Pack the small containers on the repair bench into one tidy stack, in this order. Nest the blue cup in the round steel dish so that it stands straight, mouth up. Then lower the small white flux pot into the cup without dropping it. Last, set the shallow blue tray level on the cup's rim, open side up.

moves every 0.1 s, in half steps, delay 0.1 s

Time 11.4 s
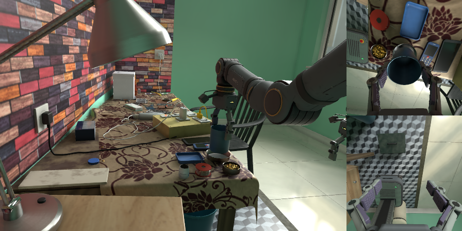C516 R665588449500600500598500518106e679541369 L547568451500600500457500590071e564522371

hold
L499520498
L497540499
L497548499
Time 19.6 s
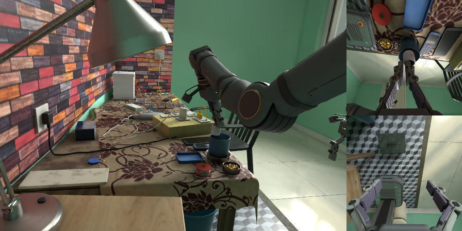C516 R665588449500600500598500518106e679541369 L543557445535593513464501593004e548524363

L526498525503490501500
hold
hold
hold
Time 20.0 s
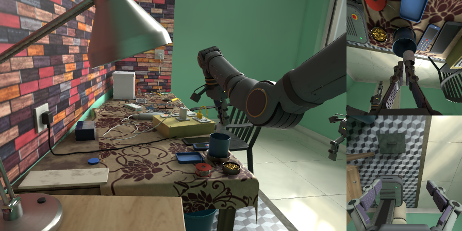C516 R665588449500600500598500518106e679541369 L549557451534593516457500590004e553523366

hold
L499526498
L497554497
L499580496
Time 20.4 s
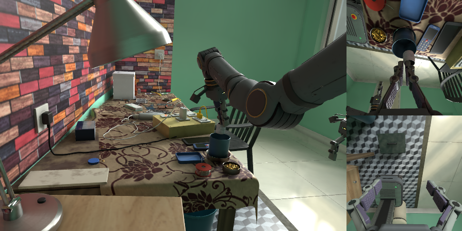C516 R665588449500600500598500518106e679541369 L549559451534593516457500590004e553523366

L499584498
L501580497
L501568497
L501550496
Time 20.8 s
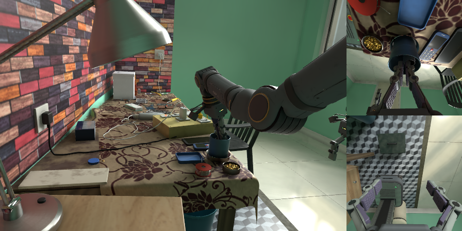C516 R665588449500600500598500518106e679541369 L549574451534593516457501590004e554525365

L501532496
hold
L501504497
hold
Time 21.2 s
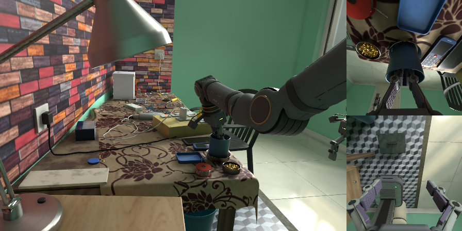C516 R665588449500600500598500518106e679541369 L549580451534593516457500590004e555526364

hold
L500498500500500500510
L500498500500500500505
hold
L501498497
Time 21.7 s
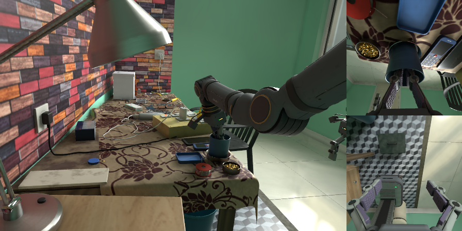C516 R665588449500600500598500518106e679541369 L548580451534593516457500590008e555526364

L501494497
L501466497
L501432497
L497404497
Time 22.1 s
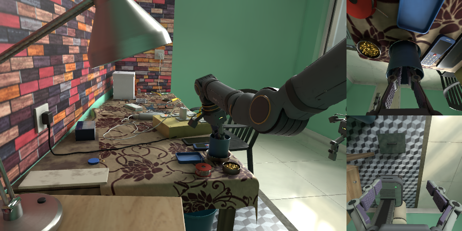C516 R665588449500600500598500518106e679541369 L548577451534593516457500590011e555526364

L492400496499502503500
L474422492495506510500
L452450489492510520500
L432484485489514529500
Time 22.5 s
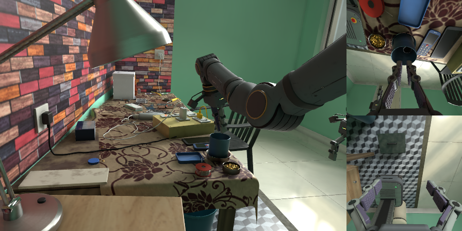C516 R665588449500600500598500518106e679541369 L546562451530594515458499591011e553524365

L420506483487518536500
L422530482486518539500
L427544485486520541500
L435558484486520541500
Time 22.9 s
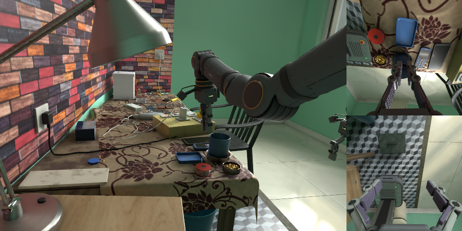C516 R665588449500600500598500518106e679541369 L532564448511599505468499595011e552520369

L442564486488520540500
L454562488489516536500
L465554491491514530500
L479534494494508521500
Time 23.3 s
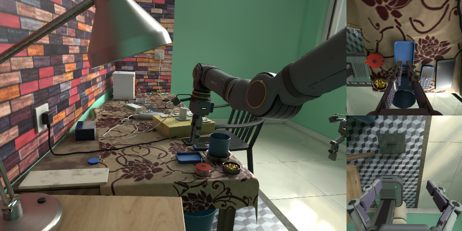C516 R665588449500600500598500518106e679541369 L523573447492600498478500598011e554519370

hold
hold
hold
L503506497500500500540
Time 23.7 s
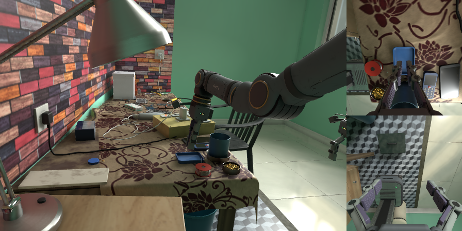C516 R665588449500600500598500518106e679541369 L520578446483598496482500598011e556519371

L501514497500500500540
L501518497500500500540
L501518497502500499540
L503518497502500499540
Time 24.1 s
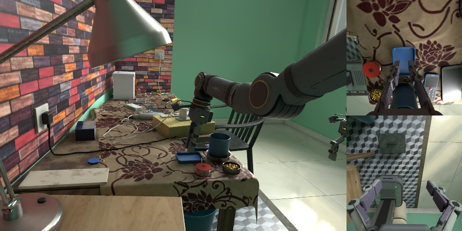C516 R665588449500600500598500518106e679541369 L520580446483598496482501598021e556519371

L502520495500500500540
L501520497500500500538
L501518497
L501518497
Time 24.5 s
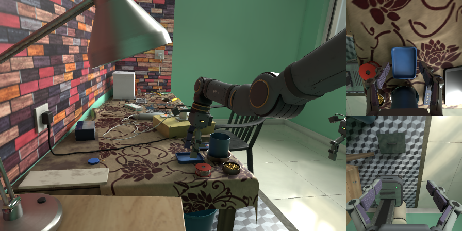C516 R665588449500600500598500518106e679541369 L520584446483598496482501598082e556519371

L501518496
L501518497
L501518497
hold
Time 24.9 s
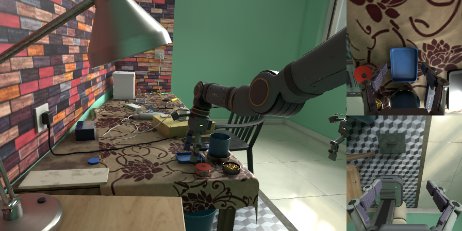C516 R665588449500600500598500518106e679541369 L520588446483599496482501598086e556518372

hold
hold
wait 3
L502496495
hold
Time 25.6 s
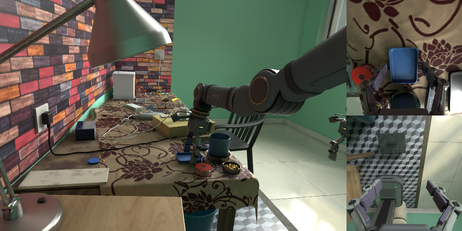C516 R665588449500600500598500518106e679541369 L520589446483598496482500598086e556517372

hold
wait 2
L501496497500500500479
hold
hold
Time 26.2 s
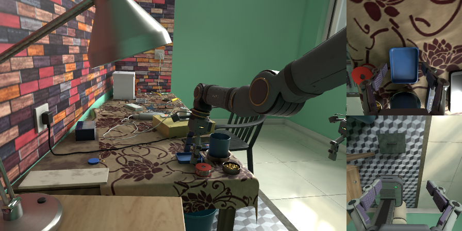C516 R665588449500600500598500518106e679541369 L520589446483599496482500598085e556518372

hold
hold
hold
L503482497
L503456497501500502494
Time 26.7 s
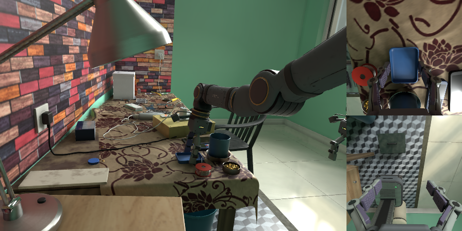C516 R665588449500600500598500518106e679541369 L520589446483599496482501598069e556518372

L501424497
L501400496500500500500
L505392496
L515396499
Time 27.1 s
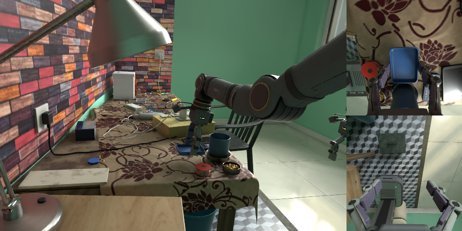C516 R665588449500600500598500518106e679541369 L520581446482598497482500598069e556520370

L535418505498508501500
L563446510498518501500
L589474514500528500500
L605492517500530500500
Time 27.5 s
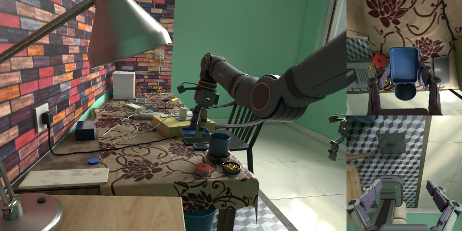C516 R665588449500600500598500518106e679541369 L525564447482598498486500599069e558520371

L605500517500528500500
L590502516500524500500
L565502510499518498500
L533500504
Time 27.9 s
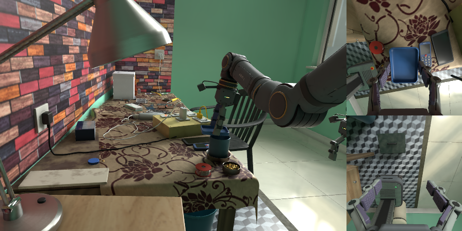C516 R665588449500600500598500518106e679541369 L543563450482598501503500600069e568524371

hold
hold
hold
hold
